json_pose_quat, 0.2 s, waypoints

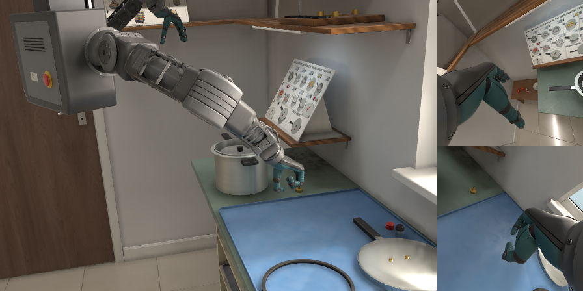R 436 -453 129, -1 -2 -100, 96 -27 0, 11, tips 17 28 106, 18 65 107, 6 43 73, -10 40 65. L 579 264 563, 0 0 -100, -100 0 0, 96, tips 15 12 123, 21 -106 124, 4 -106 125, -13 -107 122. Base. Camera -531 -1239 687, 63 71 -31, 74 -67 -6
{"right": {"position": [0.436, -0.453, 0.129], "rotation": [0.007, 0.796, 0.605, -0.010], "gripper": 0.011, "thumb": [0.017, 0.028, 0.106], "index": [0.018, 0.065, 0.107], "middle": [0.006, 0.043, 0.073], "ring": [-0.010, 0.040, 0.065]}, "left": {"position": [0.579, 0.264, 0.563], "rotation": [0.000, 0.707, -0.707, 0.000], "gripper": 0.096, "thumb": [0.015, 0.012, 0.123], "index": [0.021, -0.106, 0.124], "middle": [0.004, -0.106, 0.125], "ring": [-0.013, -0.107, 0.122]}, "base": [0.000, 0.000, 0.000]}

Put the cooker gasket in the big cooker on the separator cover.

{"right": {"position": [0.415, -0.503, 0.114], "rotation": [0.008, 0.796, 0.605, -0.007], "gripper": 0.012, "thumb": [0.017, 0.027, 0.106], "index": [0.017, 0.066, 0.108], "middle": [0.006, 0.043, 0.074], "ring": [-0.010, 0.040, 0.066]}, "left": {"position": [0.579, 0.264, 0.562]}}
